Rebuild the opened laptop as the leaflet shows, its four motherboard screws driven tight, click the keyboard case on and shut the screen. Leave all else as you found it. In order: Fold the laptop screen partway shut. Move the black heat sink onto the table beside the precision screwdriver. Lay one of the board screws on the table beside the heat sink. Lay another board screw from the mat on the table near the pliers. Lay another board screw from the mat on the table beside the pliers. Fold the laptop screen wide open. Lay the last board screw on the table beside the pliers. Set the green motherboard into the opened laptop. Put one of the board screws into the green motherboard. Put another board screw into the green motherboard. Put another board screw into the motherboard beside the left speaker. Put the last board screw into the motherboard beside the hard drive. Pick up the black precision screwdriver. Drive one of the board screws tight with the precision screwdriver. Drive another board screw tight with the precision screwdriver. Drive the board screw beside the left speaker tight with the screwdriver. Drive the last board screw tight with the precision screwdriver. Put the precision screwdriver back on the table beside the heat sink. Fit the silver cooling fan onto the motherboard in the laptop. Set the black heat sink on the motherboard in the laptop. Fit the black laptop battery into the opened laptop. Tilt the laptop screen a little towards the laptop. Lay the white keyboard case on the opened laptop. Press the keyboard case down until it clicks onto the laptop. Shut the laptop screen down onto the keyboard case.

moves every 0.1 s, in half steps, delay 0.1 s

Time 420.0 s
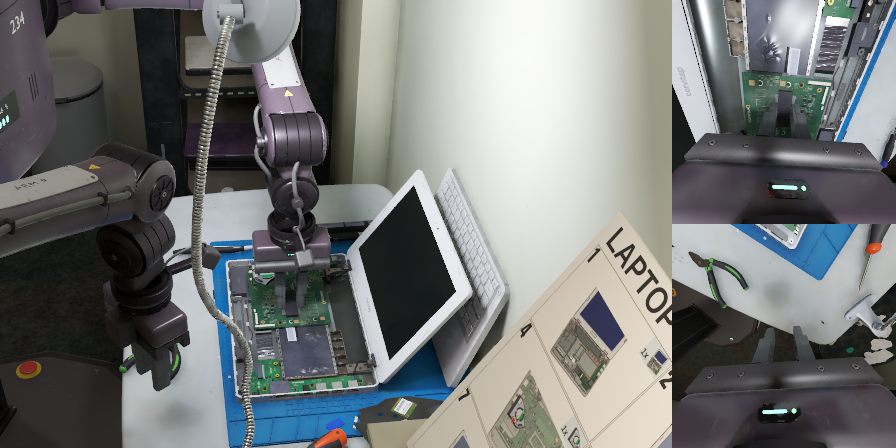C537 R445707440500600501567500426026e409613383 L486730502500600500401500486018e468629566

hold
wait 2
L500494502
L500486502
L500478502
L498470504500500500524
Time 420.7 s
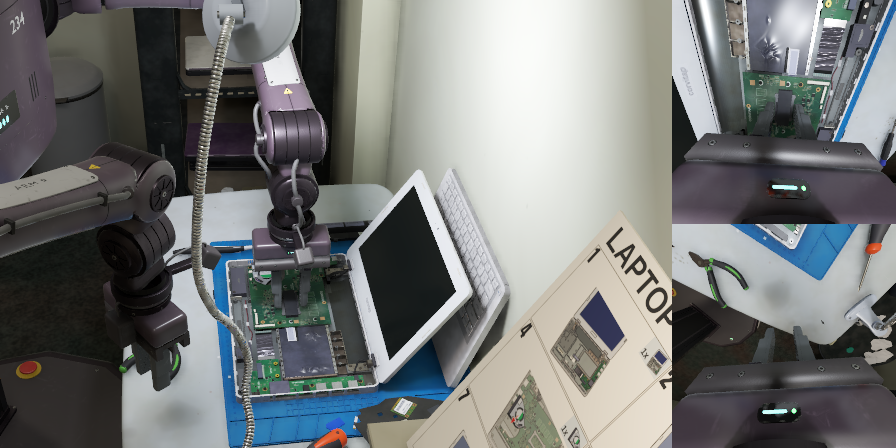C537 R445707440500600501567500426026e409613383 L486729502500600500401500486028e468628567

Re496502498 L498464504498498500500e500474508
L500464506498494500500
L500472514500488500500
L502480522498482502500
L501488528496474502500
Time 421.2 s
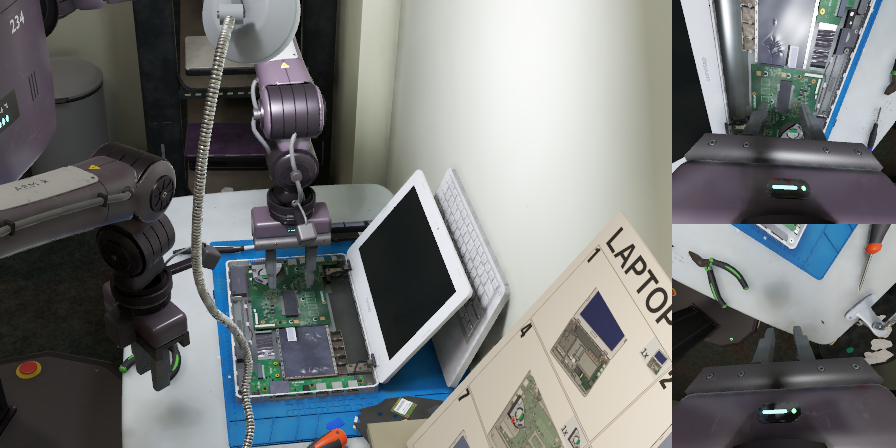C537 R445707440500600501567500426026e409614383 L486719504500600499402500479052e468623572

L501494534498468502500
L501496536498466504500
L501494536496464504500
L501494538496462502500
L503494538496464502500
